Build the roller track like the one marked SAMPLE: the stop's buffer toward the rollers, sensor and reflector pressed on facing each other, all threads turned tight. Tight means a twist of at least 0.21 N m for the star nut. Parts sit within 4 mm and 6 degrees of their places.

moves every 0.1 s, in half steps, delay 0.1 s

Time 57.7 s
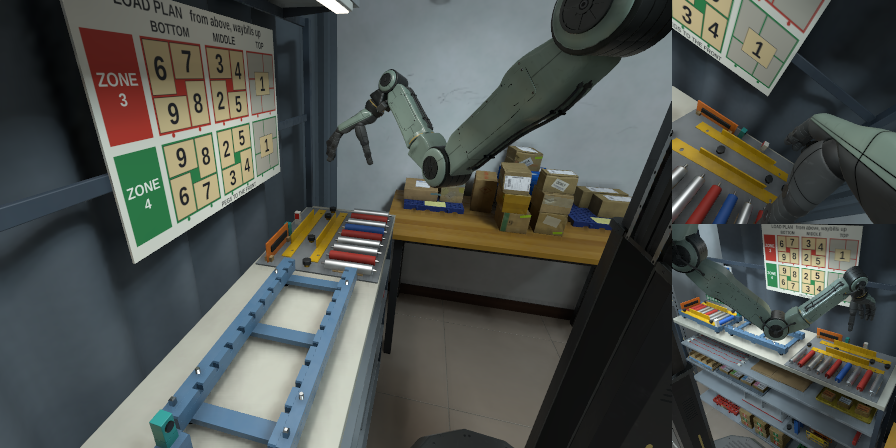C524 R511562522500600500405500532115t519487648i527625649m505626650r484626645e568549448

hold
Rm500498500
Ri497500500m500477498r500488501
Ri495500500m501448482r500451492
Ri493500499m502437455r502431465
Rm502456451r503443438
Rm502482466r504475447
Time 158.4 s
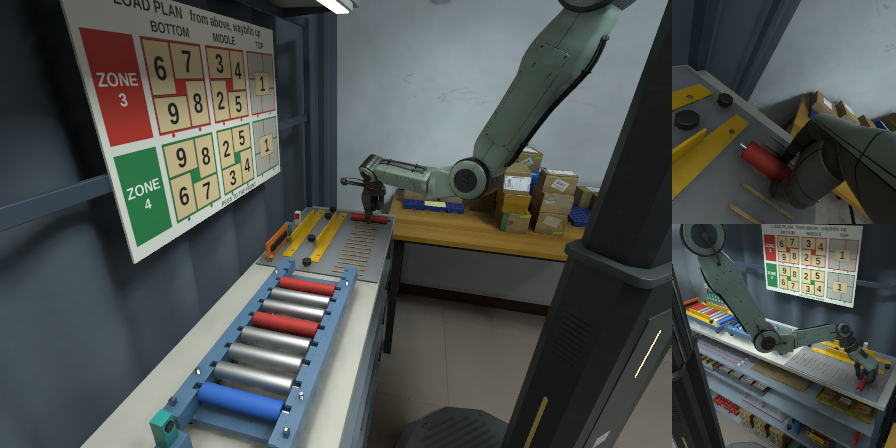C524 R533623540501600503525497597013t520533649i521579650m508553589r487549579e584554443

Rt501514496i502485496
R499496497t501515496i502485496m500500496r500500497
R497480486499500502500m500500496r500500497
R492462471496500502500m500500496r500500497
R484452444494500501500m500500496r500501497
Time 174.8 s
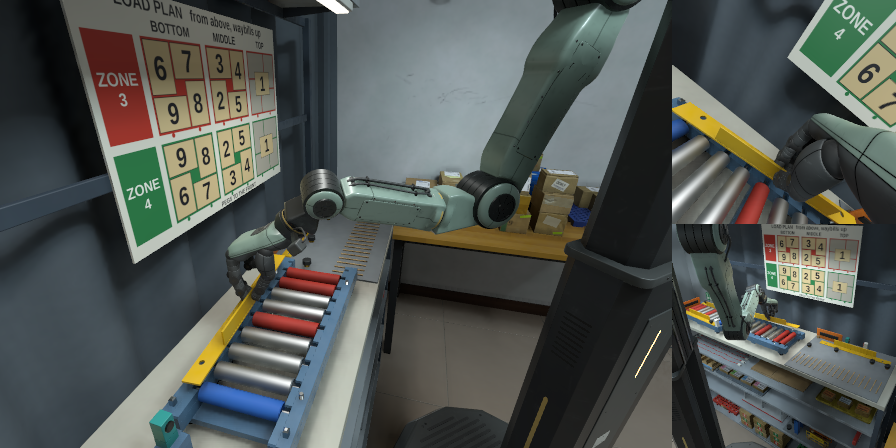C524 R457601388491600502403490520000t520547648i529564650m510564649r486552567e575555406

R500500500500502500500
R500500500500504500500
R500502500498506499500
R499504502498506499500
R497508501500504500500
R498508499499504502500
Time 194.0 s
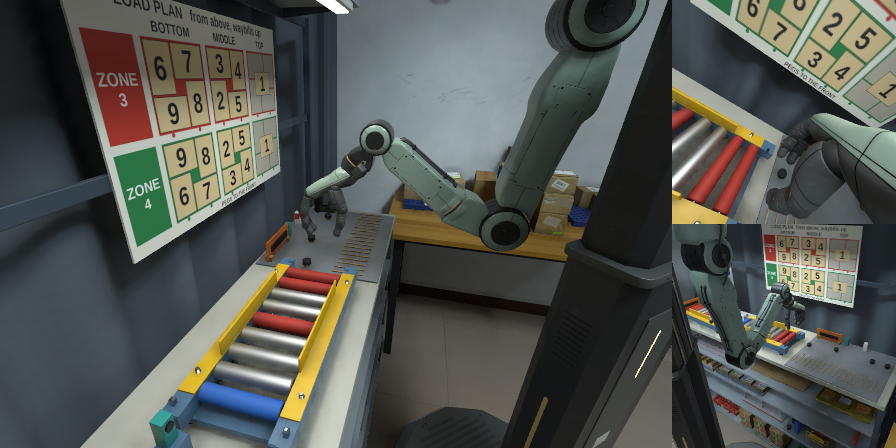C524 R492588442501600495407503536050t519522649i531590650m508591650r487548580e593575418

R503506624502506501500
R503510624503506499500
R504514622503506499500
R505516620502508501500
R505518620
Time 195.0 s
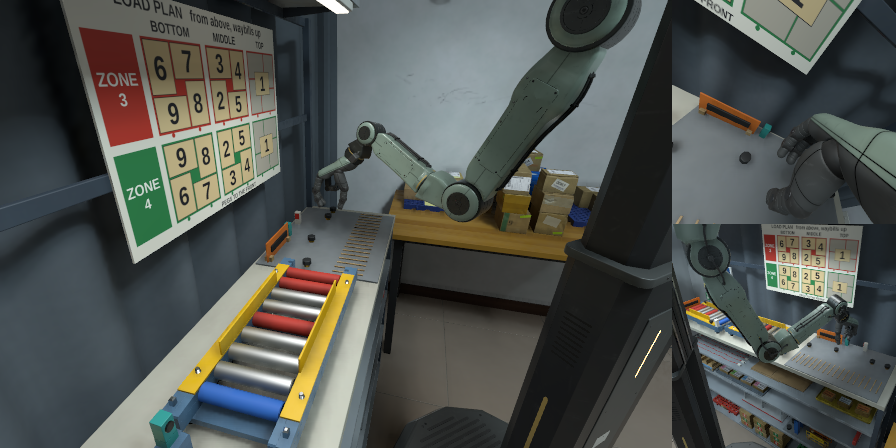C524 R496597510500600495411502546050t519522649i531590650m508591650r487548580e582568442

R504534619504504501500
R501536615506506502500
R501536608
R501534598504502501500
R501530587504502501500
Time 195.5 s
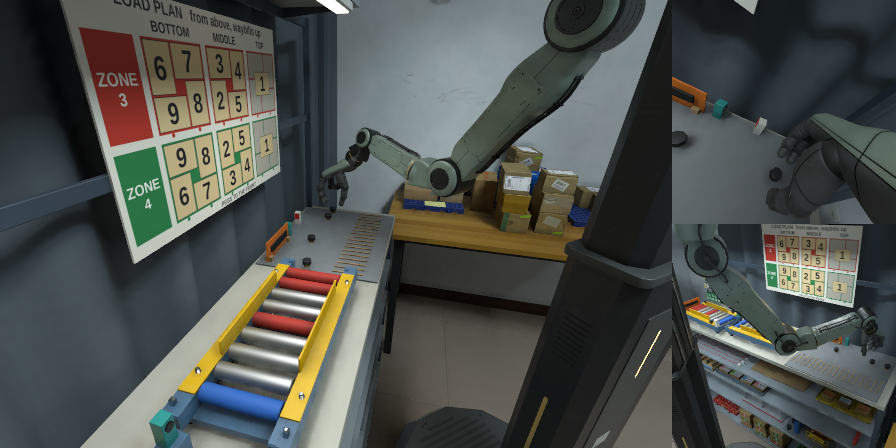C524 R498606539500600497413501548050t519522649i531590650m508591650r487548580e576559461

R498528573504502501500
R497526567
R497524560
R496522550504502501500
R496514528
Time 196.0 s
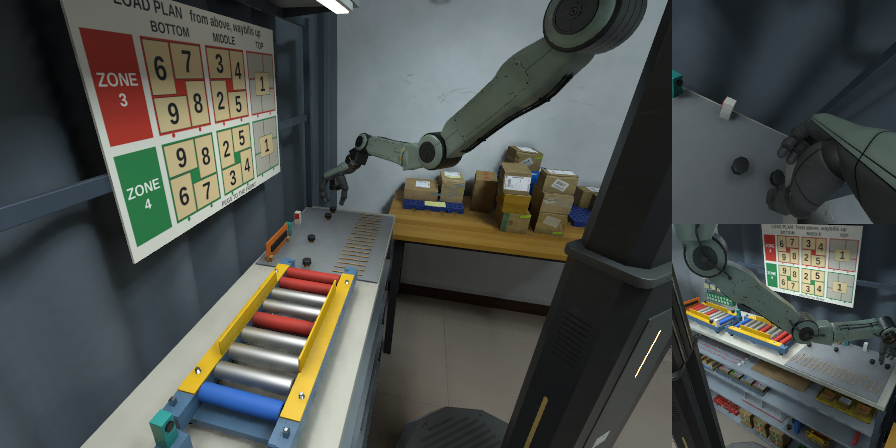C524 R499613560500600498413501549050t519522649i531590650m508591650r487548580e571545477

R495506508
hold
R498500496
hold
hold
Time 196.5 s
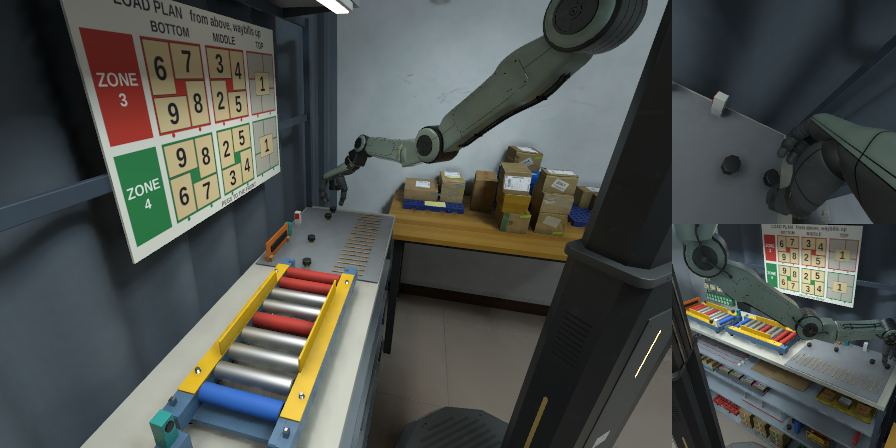C524 R498615564500600500413500550050t519522649i531590650m508591650r487548580e570542480

hold
hold
R498510499t500503500i500498500m500498500
R497520498500498500500t500507500i500494500m500494500
R498528496t500510500i500491500m500491500
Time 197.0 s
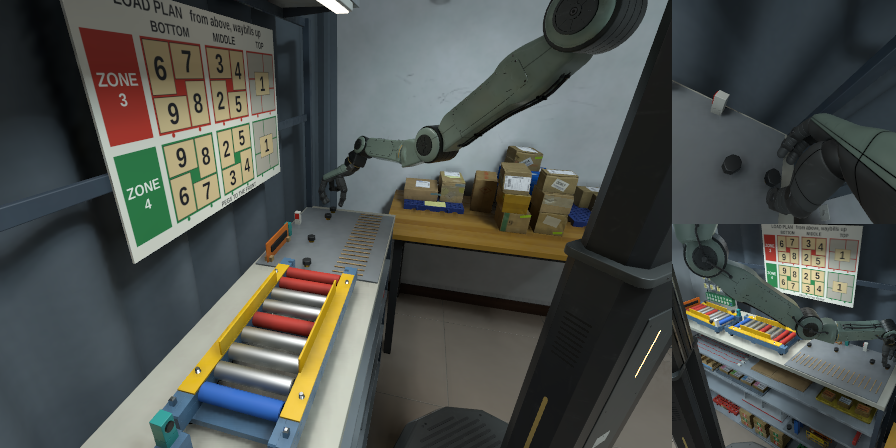C524 R498616564500600500413500550049t519522649i531590650m508590650r487548580e570542481

R500528500t500511500i500490500m500490500
R500522500t500510500i500489500m500489500
R500514500t500510500i500489500m500489500
Rt500501499i500498499m500499499
R501504498t501505498i499499499m500499498r500500497
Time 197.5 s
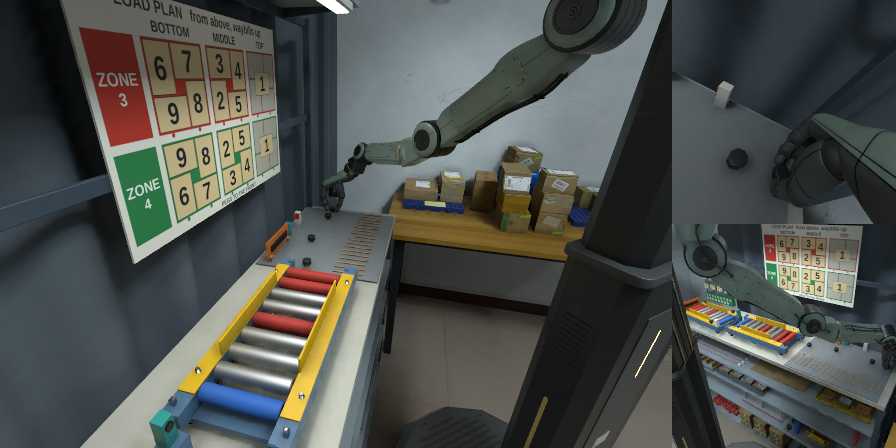C524 R497622564500600500413500549020t519536649i531574651m508575651r487548580e568538483

Rt501510497i499498499m500497498r500500496
Rt501510497i499496498
Rt501510497i499494498m500495498r500500497
Rt501510497m500494498r500500497
R500502500r500500497
Rr500501497
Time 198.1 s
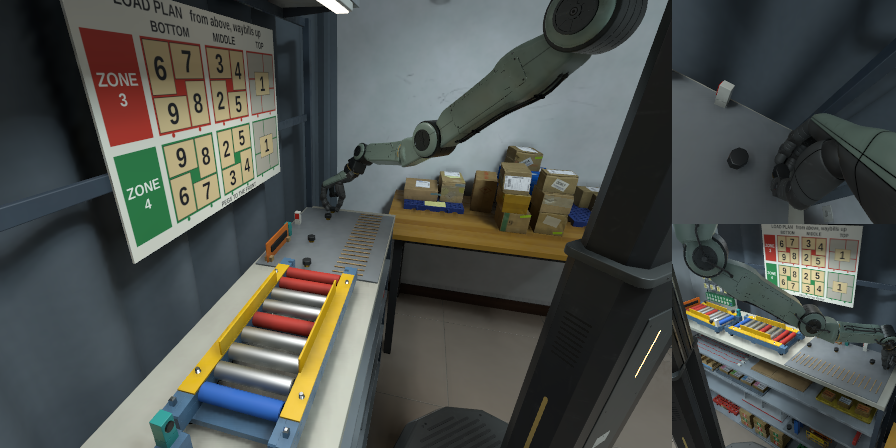C524 R498623563500600500413500549019t520537648i530575649m508576649r487549574e568539483

Rr500501497
hold
Rr500501497
hold
R501498498
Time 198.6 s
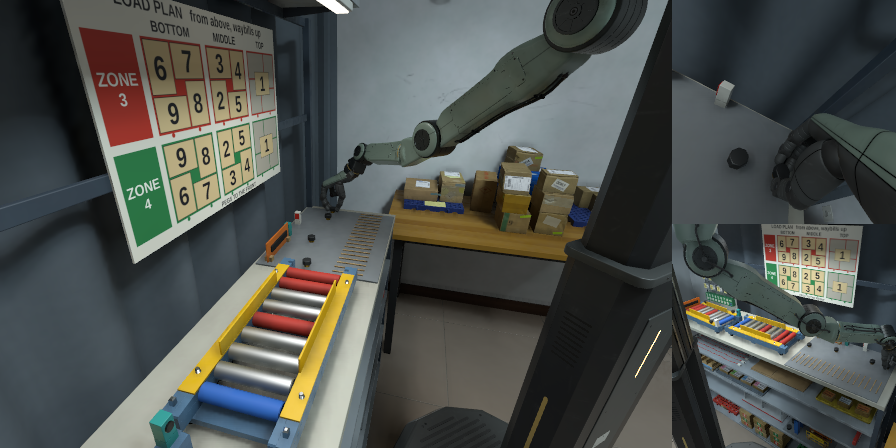C524 R498623563500600500413500549019t520537648i530575649m508576649r487550570e568538483

R497480493r500502498
R495460485
R492452468
R489460447498498499500
R484466437
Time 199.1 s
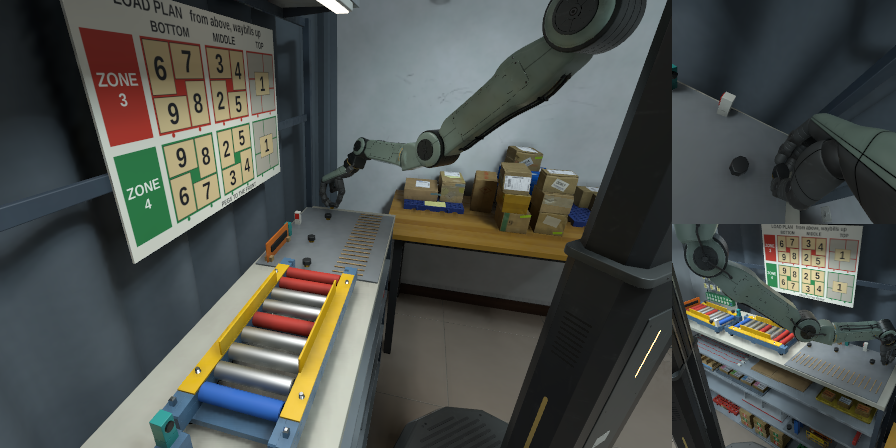C524 R497616560500600500413499549019t520537648i530575649m508576649r487552567e570545477

R480468425498498499500
R475470407498496499500
R472472393
R470474385497496501500
R469476379497494501500
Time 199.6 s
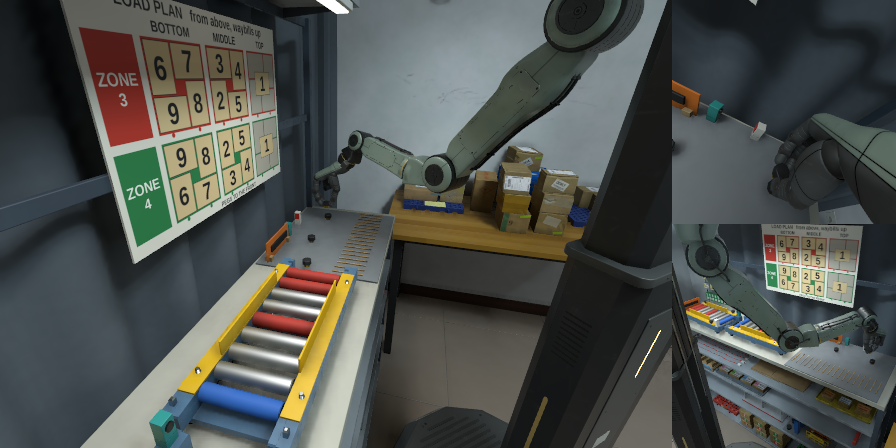C524 R491607537500600500412500547019t520537648i530575649m508576649r487552567e573558460

R467478378498494499500
R464482379498496499500
R464482379497496501500
R465482377497494501500
R466482380498494499500
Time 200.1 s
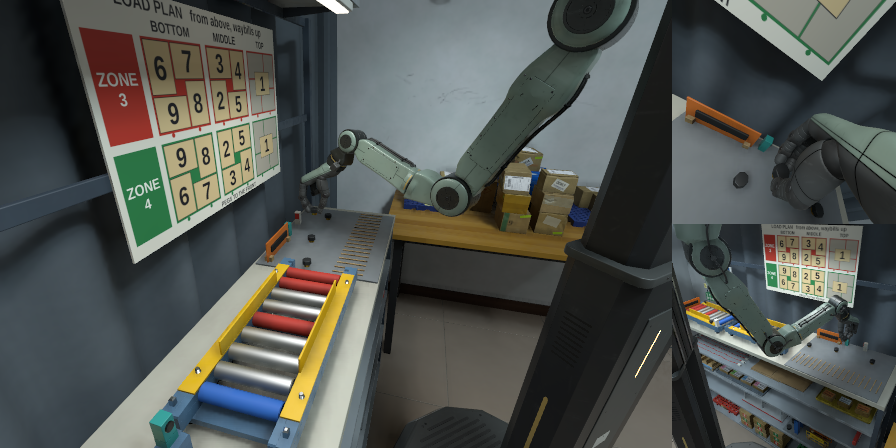C524 R481601504500600500410500544019t520537648i530575649m508576649r487552567e575566443

R466484380498496499500
R466486380500496500500
R464486379500494500500
R466484380497494501500t500510497i500495499
R468486381497496501500
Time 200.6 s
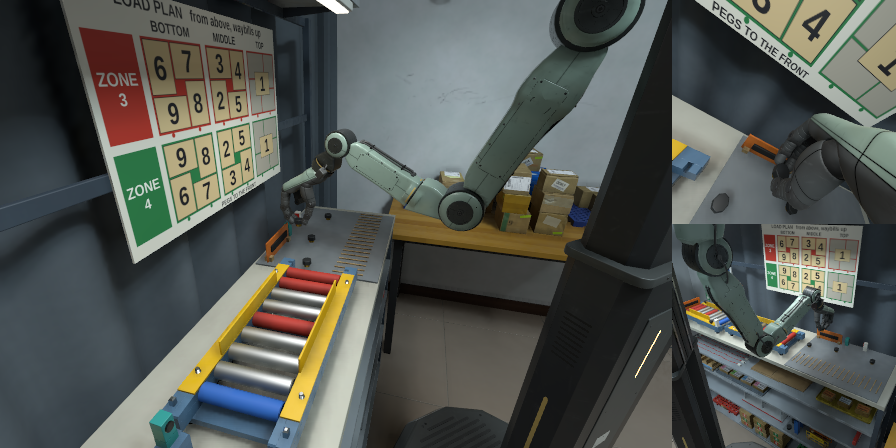C524 R472597474500600500408500540019t520537648i530575649m508576649r487552567e574569430

R467488378498496499500
R467488378500494500500
R467488378500494500500
R469490379498496499500
R469490379497496501500
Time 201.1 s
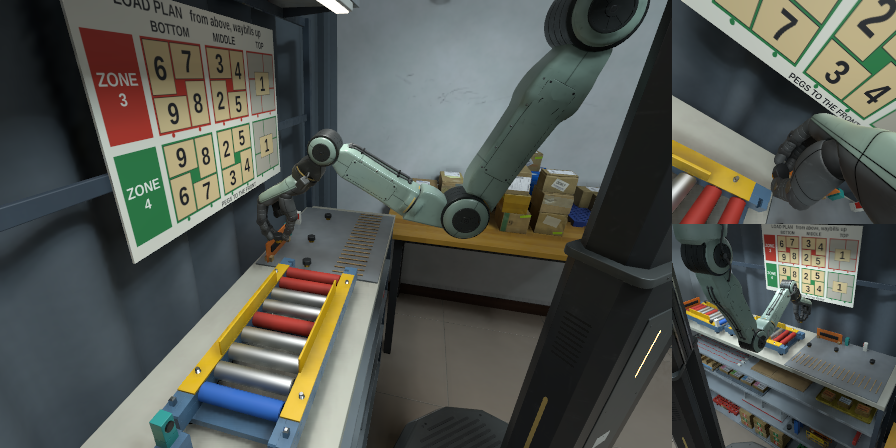C524 R462593438500600500407500536019t519537648i531575650m509576649r487552567e570568420

R469492379499494502500
R471494379500494500500
R471494379500496500500
R471496379500496500500
R473500377499494502500
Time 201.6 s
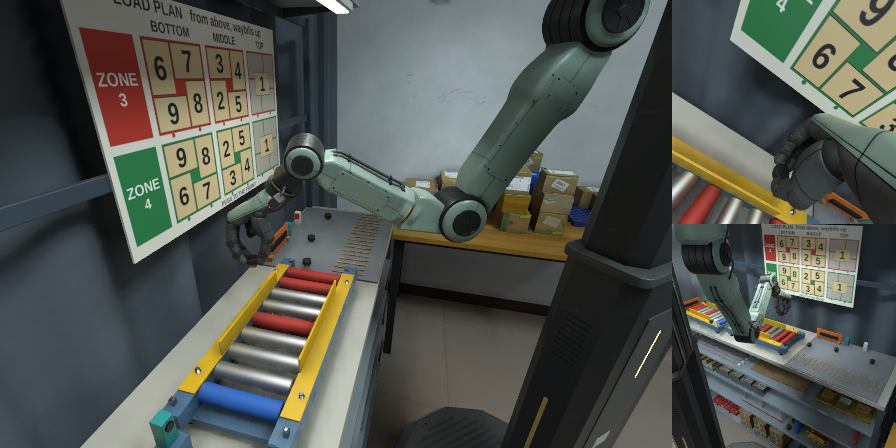C524 R453591404500600500405500532019t519537648i531575650m509576649r487552567e562565409

R475502377497494501500
R477506378
R479512379500496500500
R481522383500494500500
R482532393499496502500
